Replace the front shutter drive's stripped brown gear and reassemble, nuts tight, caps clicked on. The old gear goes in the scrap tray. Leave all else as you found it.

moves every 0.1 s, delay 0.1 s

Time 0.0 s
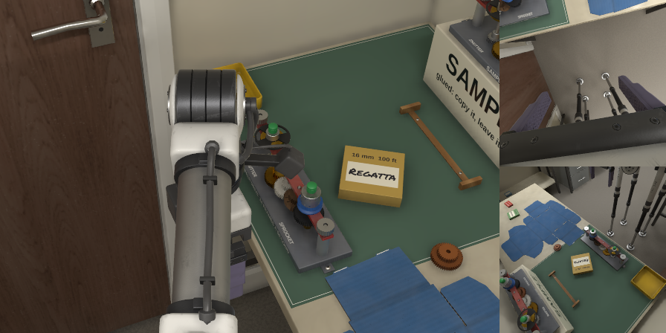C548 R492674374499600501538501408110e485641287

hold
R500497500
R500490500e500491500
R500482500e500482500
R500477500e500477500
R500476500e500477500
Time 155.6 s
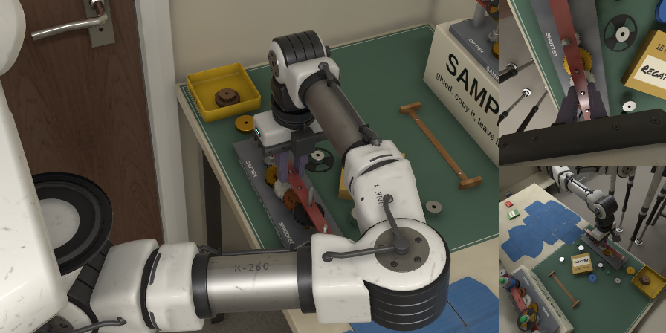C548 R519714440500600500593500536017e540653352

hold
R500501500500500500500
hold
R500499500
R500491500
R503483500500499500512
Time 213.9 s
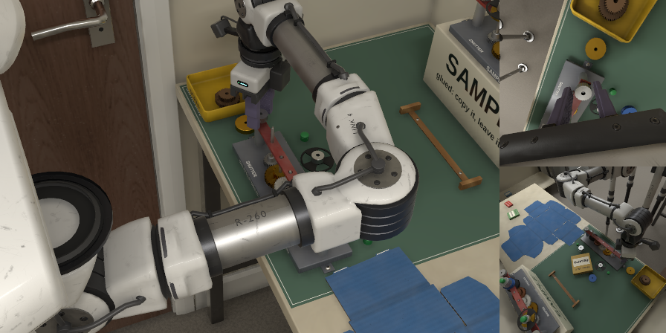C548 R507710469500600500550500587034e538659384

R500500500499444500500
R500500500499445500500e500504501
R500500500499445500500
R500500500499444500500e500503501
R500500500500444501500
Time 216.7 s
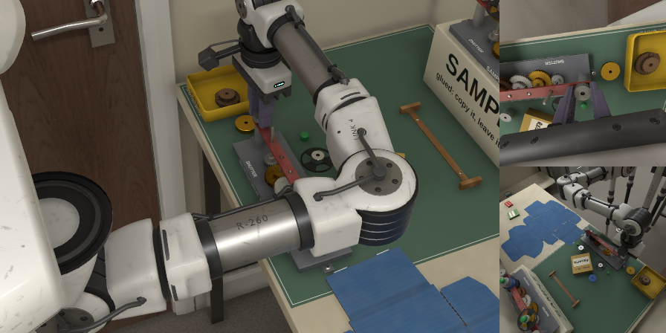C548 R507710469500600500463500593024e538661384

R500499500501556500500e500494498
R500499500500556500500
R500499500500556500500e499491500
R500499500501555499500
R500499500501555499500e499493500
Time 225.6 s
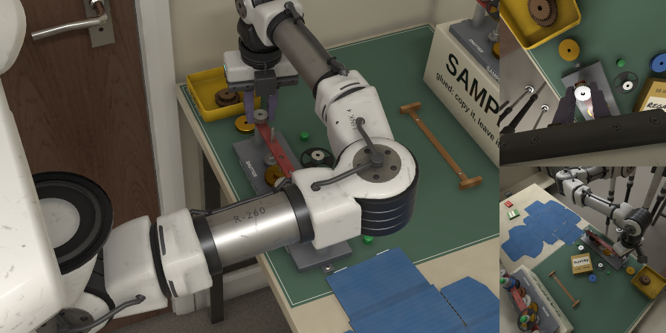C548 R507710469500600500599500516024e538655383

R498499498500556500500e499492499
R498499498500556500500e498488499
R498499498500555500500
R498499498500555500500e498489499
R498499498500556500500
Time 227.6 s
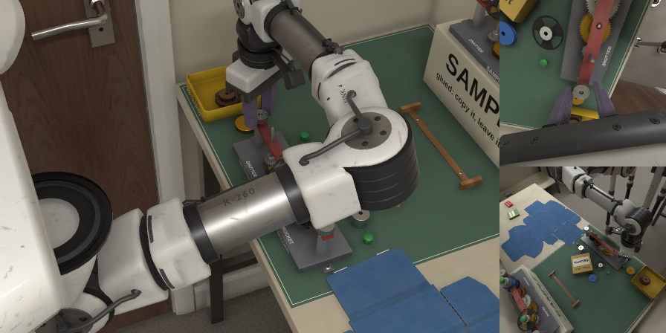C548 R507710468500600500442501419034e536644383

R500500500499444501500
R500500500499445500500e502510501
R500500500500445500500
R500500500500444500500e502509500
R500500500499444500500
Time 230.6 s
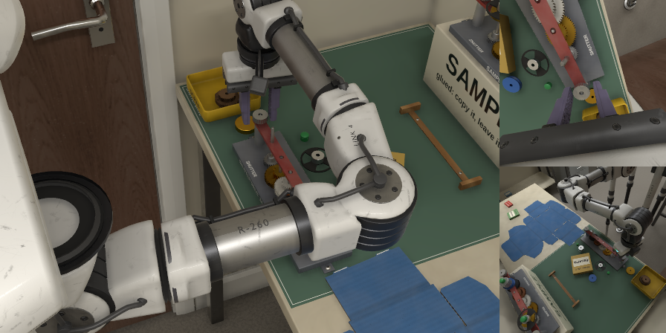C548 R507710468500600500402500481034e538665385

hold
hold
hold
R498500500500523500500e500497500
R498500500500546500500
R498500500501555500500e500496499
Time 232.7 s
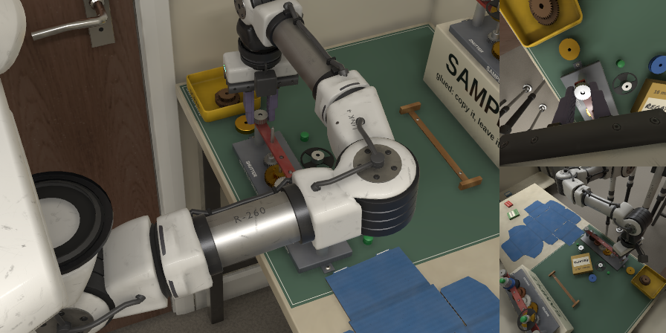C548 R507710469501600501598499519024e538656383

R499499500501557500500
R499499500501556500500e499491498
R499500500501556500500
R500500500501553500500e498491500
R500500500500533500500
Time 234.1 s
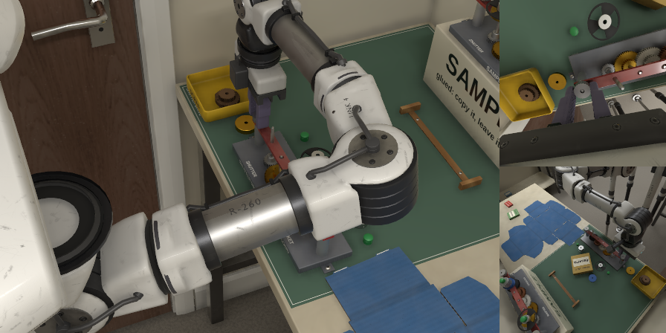C548 R507710468500600500532500405024e537650383

R502500500500501500512
hold
hold
R502500500500500499500
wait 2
R500500500500488500500
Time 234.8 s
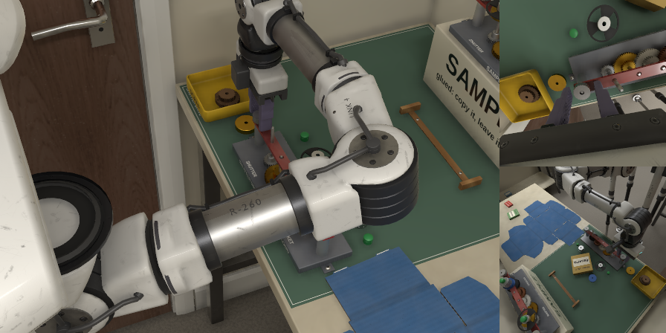C548 R507710468500600500532500405036e537650383

R500500500500466500500e501505500
R500500500499450500500
R500500500499445500500e501508502
R500500500499444500500
R500500500499444500500e501507501
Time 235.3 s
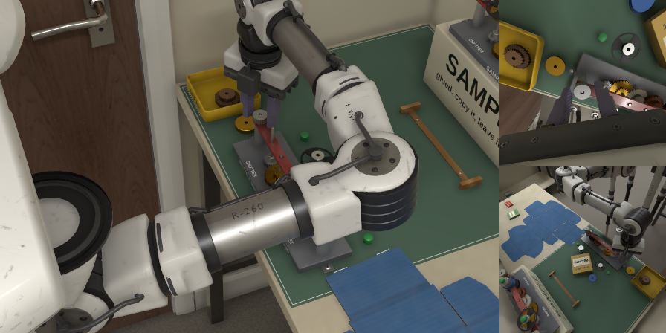C548 R507710468500600500583500444036e538653383

R500496500499457501500
R500488501500479500500
R496485508500491500520
R491488520500490500500
R488502528500486500500e490500529
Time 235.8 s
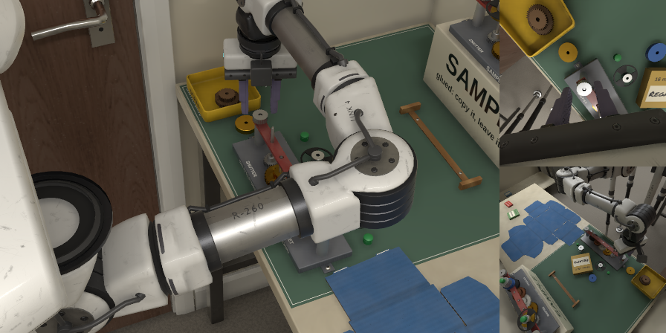C548 R507706470500600500600500503036e537654385

R489523528500484500500e491511528
R492535521500484500500e494518521
R495535512500484500500e497518512
R498528505500488500500
R499520501
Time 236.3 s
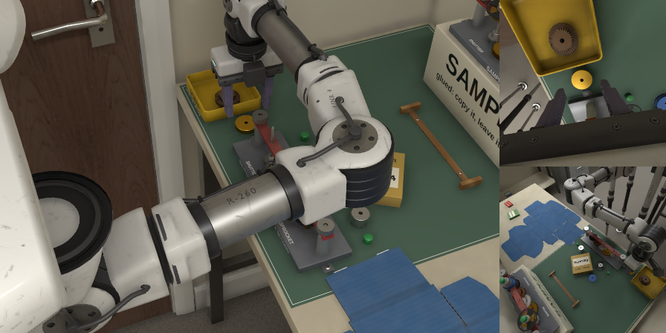C548 R502717482500600500595500532056e534660397

R500512500501499500500
hold
hold
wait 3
R499500500
hold
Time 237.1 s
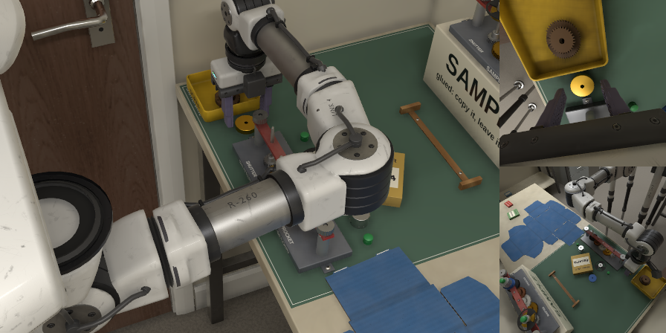C548 R502723482500600500593500536056e534663397

hold
hold
R500505500
R500510500
R500510500
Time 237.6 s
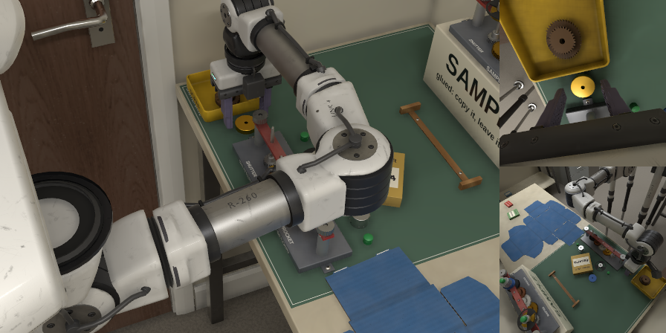C548 R501724482500600500593500536056e534664397

R499508501
hold
R500502500
R501500500500500500473
hold
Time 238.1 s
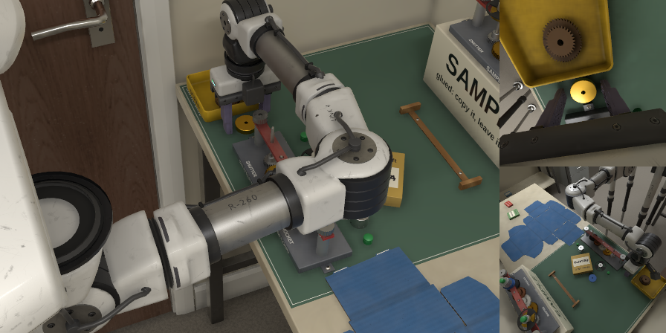C548 R501727482500600500593500536056e534666397

hold
hold
hold
hold
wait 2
R500493500
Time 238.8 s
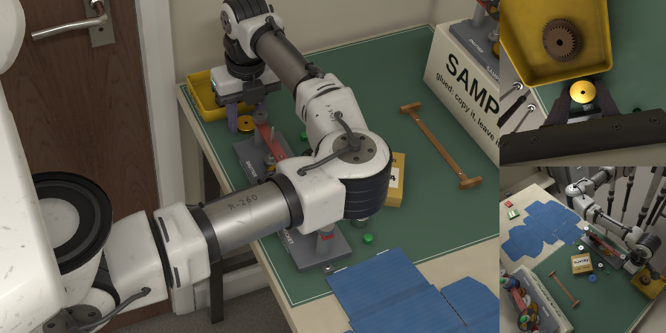C548 R501727482500600500593500536039e534666397

R500484500e499488501
R499471500
R500461499
R503457493
R506458487e502478489
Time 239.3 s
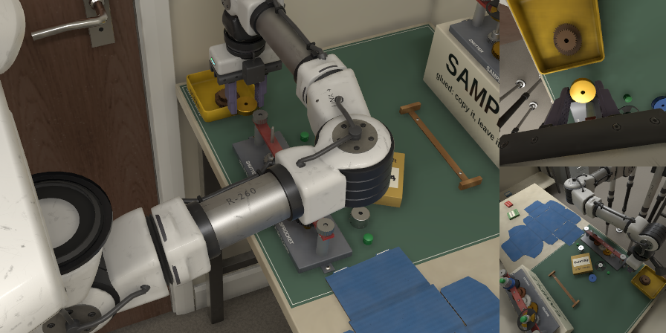C548 R501714482500600500593500536039e533660397

R510464476e506479477
R514473466e510486466
R517482461e511493461
R516489462e510497461
R513497468e507500468
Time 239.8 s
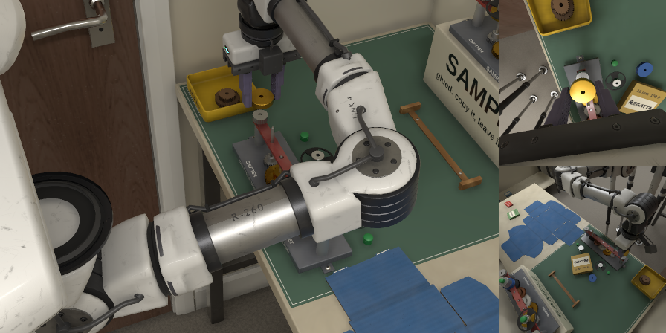C548 R508698466500600501593500536039e537651383

R511504475
R507509485
R502510494
R500506499
R500502501
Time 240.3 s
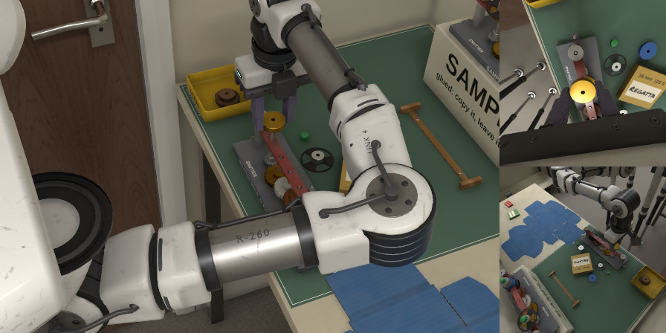C548 R512701456500600500593500536039e540653371

hold
hold
R500501500
R500502500
R500504500
R500506500
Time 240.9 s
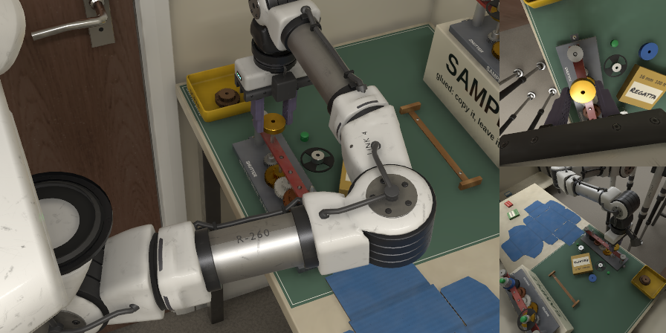C548 R512702457500600500593500536039e540654371

R500509500
R501512500
R500514500
R500513500
R500510500e500502501
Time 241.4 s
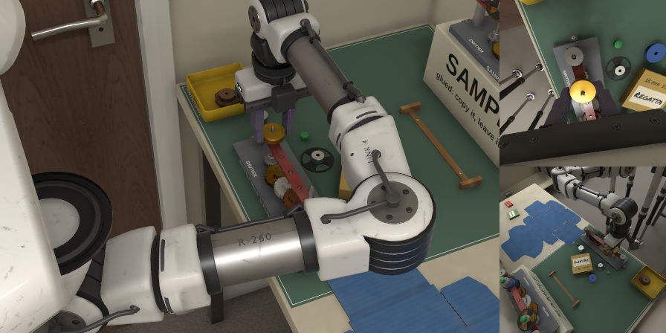C548 R512708457500600500593500536039e541657371

R500507500e500500500
R500503500
R500501499
hold
hold
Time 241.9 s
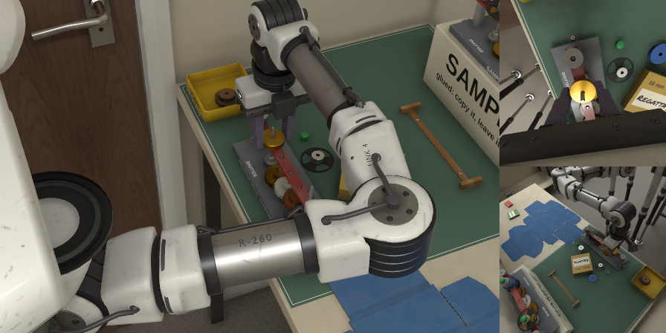C548 R512711457500600500593500536039e541658371

R500500500500500500512
hold
hold
hold
R500499500
R500492500
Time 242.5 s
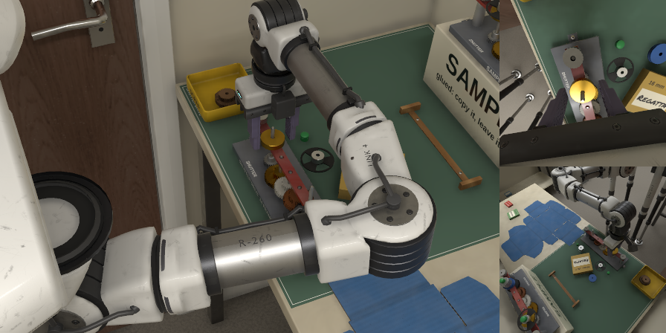C548 R512711457500600500593500536051e541658371

R502482501500500500487
R510471503
R521467505
R533482509e498490502
R540504511e500501502
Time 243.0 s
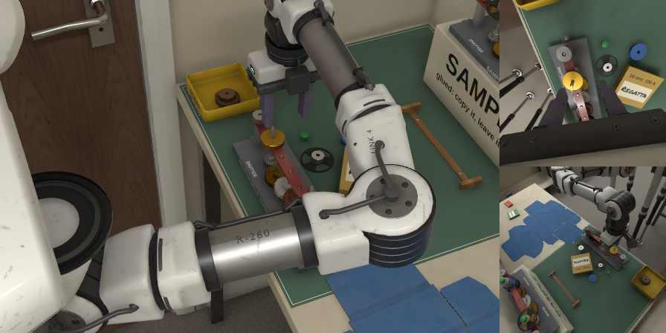C548 R518698458500600500593500536047e540654371

R534527509e502514502
R523542506e503522500
R512544503e502521501
R505538501
R502528500
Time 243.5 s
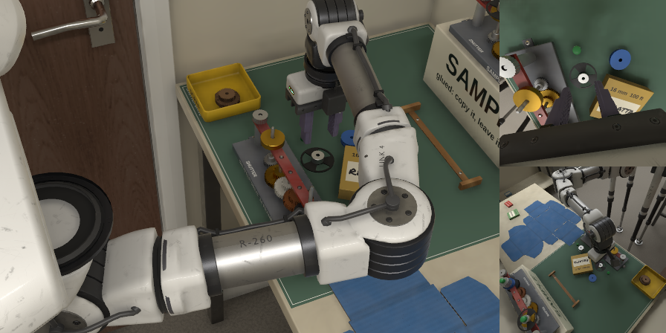C548 R532715462500600500593500536038e541660372

R501518500
R500509500
hold
hold
hold
R499505500
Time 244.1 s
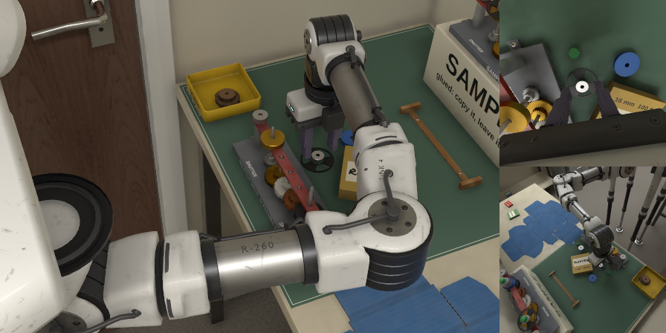C548 R532722462500600500593500536038e541665371

R499510499499500500500
R499511500
R500508500
R500505500
hold
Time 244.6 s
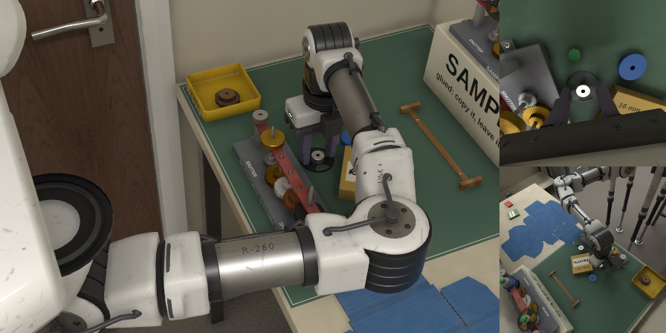C548 R532726462500600499593500536038e541667372

hold
R500500500500500500462
hold
hold
hold
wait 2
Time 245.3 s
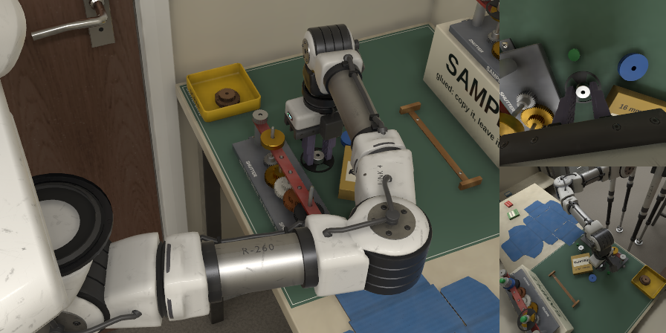C548 R532727462500600500593500536021e541668372

hold
hold
R500491500
R500481500e500489498
R499469500e499480500
R495460499
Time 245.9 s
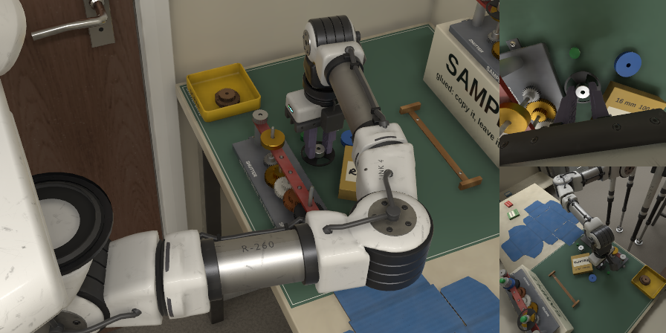C548 R532721462500600500593500536021e541665372

R486456497
R477456494
R470462491500500500500e498480497
R467471491e498482497
R469487492e498488500
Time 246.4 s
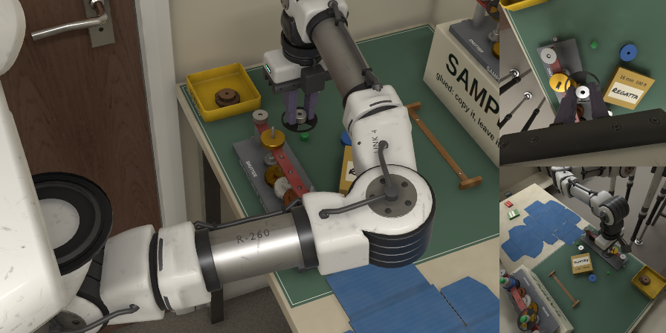C548 R521699459501600500593499536021e540654371

R475501494
R486509496
R495512499
R499508500
hold
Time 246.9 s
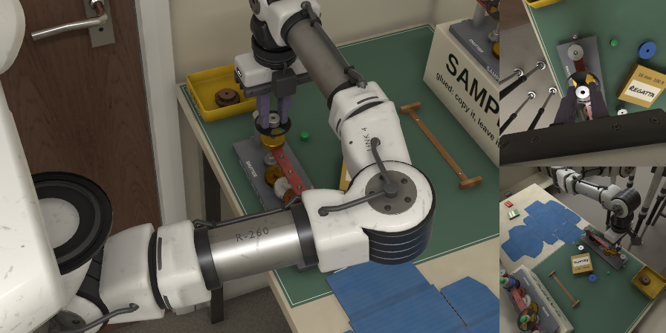C548 R512701456500600500593500536021e540652371

hold
R501501500
R501503500
R501505500
R500506500
R500510500
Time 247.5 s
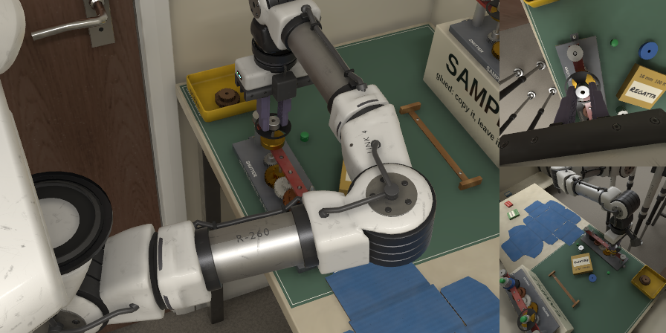C548 R512702456500600500593500536021e540654371

R500513500
R500512500
R500509500
hold
hold
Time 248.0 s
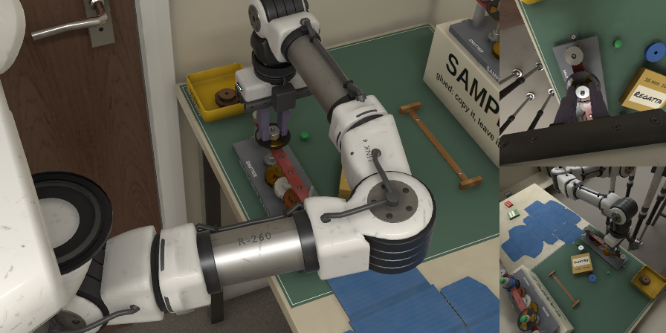C548 R512707457500600500593500536021e541657371

hold
R500501500500500500512
hold
hold
hold
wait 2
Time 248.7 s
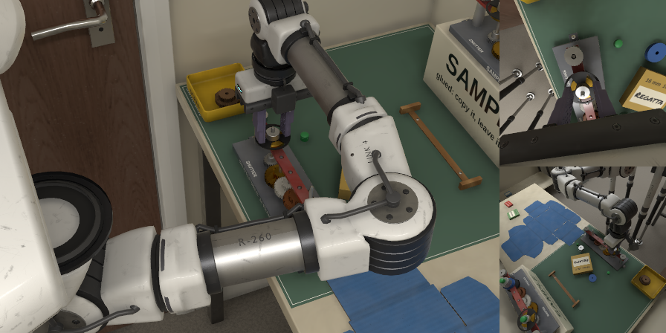C548 R512708457500600500593500536033e541657371

R500495500
R500487500
R504478504e498487502
R510472512e496484509
R518483522e496491516
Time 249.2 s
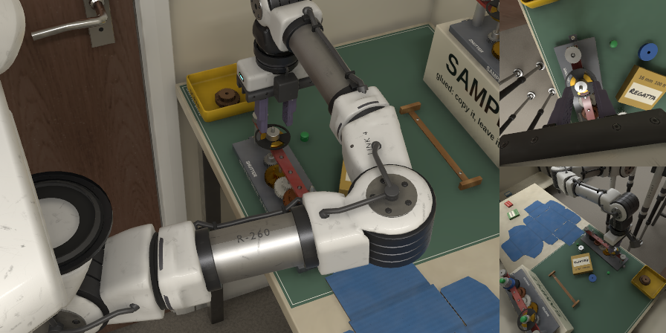C548 R513701458500600500593500536033e540654371

R524505530e497505521
R526526531e498514521
R522538526e498518520
R516540519e499521514
R510538512e500521508
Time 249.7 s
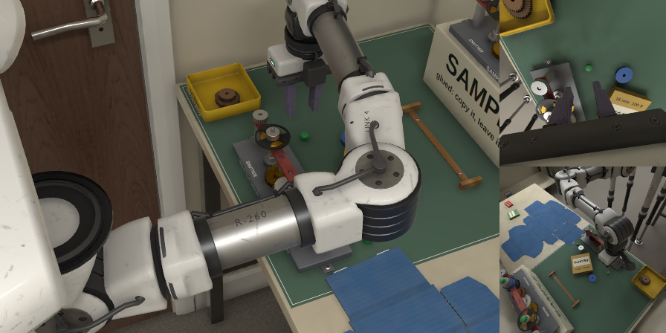C548 R524707471500600499593501536033e538657382

R506531507e500514504
R502522503
R500513501
R500505500
hold
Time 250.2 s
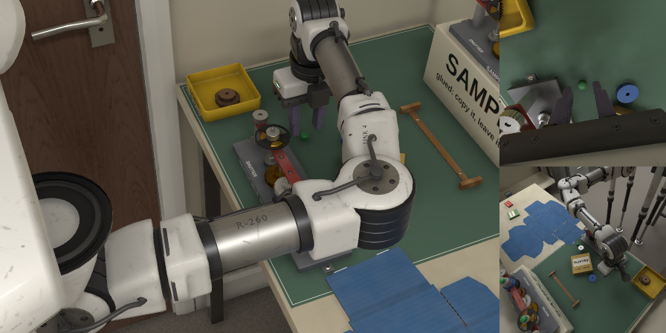C548 R527722475500600500593500536033e538664385

hold
R500507499
R500513499
R500513499
R500509500
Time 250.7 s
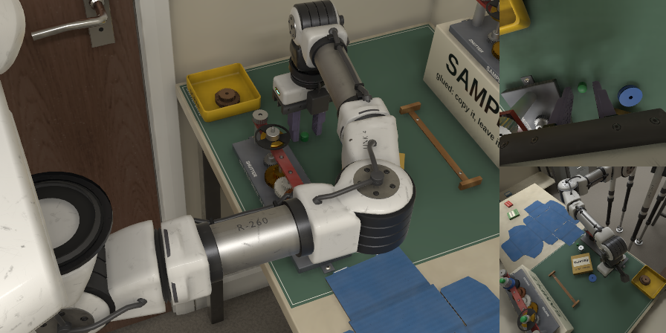C548 R527726474500600500593500536033e539666385

R500505500
hold
hold
R500499500500500500467
hold
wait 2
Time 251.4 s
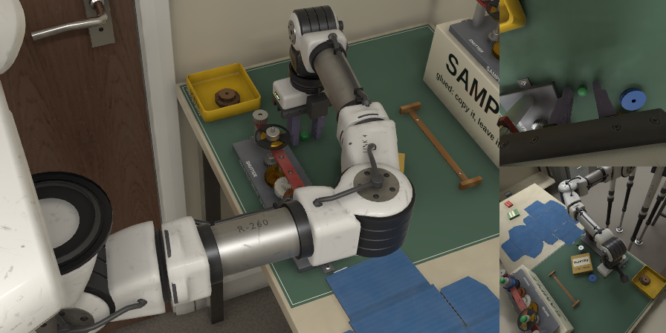C548 R527727474500600500593500536033e539667384

hold
hold
hold
hold
R500492500
R500482500
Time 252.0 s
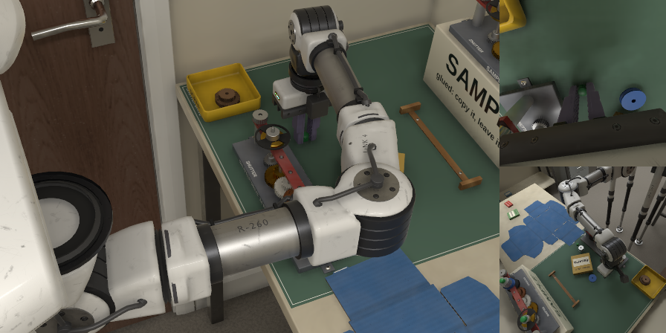C548 R527727474500600500593500536014e539667385

R499470499e500484498
R496461496e499478498
R489458488e500476491
R482461479e502480483
R478466473e503482478
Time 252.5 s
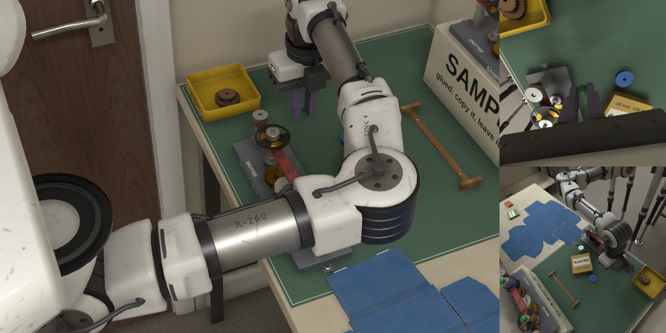C548 R524709471500600500593500536014e538658383

R475475470e502486479
R477485473
R481494478
R489503486
R496509494
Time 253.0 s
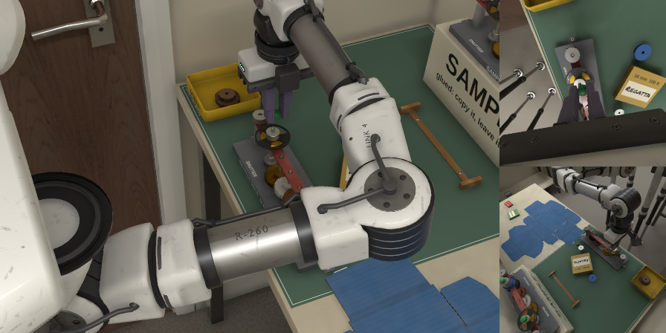C548 R512699457500600500593500536014e540652372

R499508499
hold
hold
hold
R500502500
R500503500
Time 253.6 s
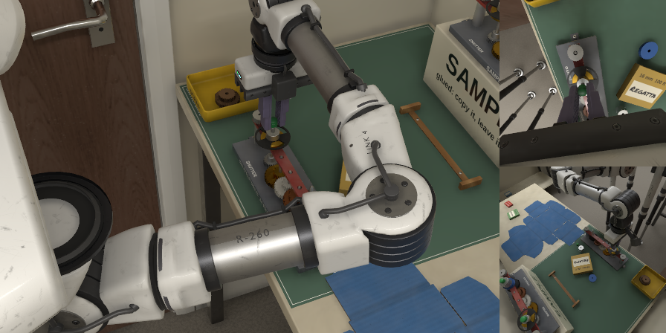C548 R512701456500600500593500536014e540654371

R501504500
R501505500
R500506500
R500506500
R500506500
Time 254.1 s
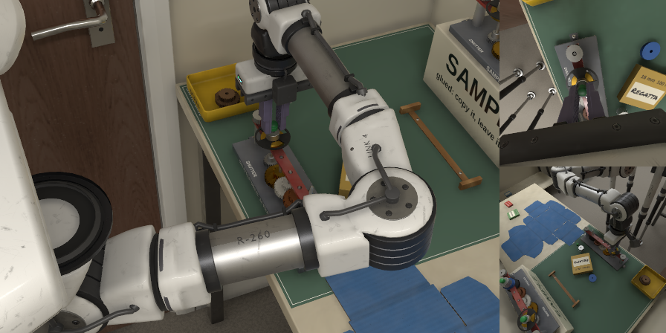C548 R512703456500600500593500536014e540655371

R500507500
R500510500
R500512500500500500500
R500512500
hold
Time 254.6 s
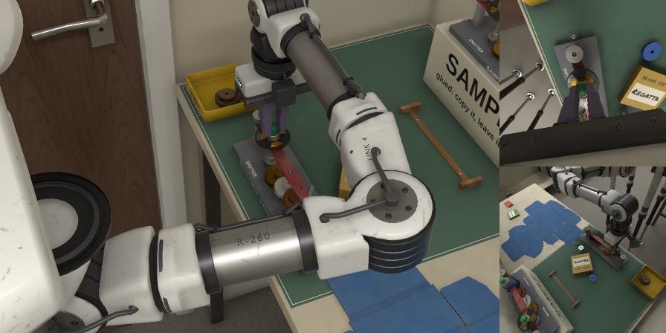C548 R512705456501600501593499536014e540656371

hold
R500507500
R500503500e500497499
R500500500
R500499500
hold
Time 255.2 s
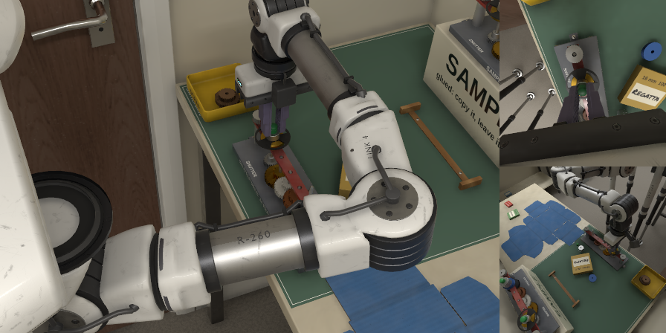C548 R512705456500600500593500536014e540655371

R500498500
hold
hold
R500498500500500500512
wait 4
R500501500
R500496500
R500488500
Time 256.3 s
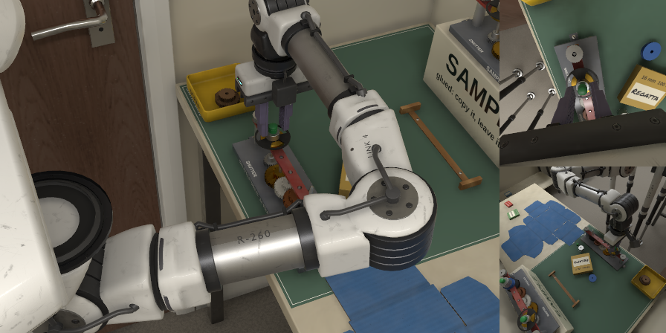C548 R512704456500600500593500536026e540655371

R508483504500500500528
R522482510
R534489516e498496507
R540503520e499503510
R542516521e499508514
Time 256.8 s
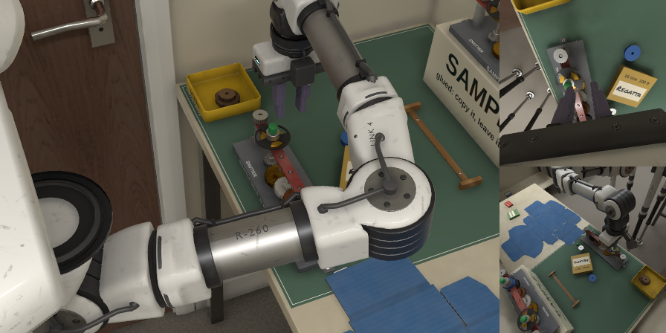C548 R521697460500600500593500536027e540652373

R542524520e499511515
R540529519
R536533517
R528534514
R519533509
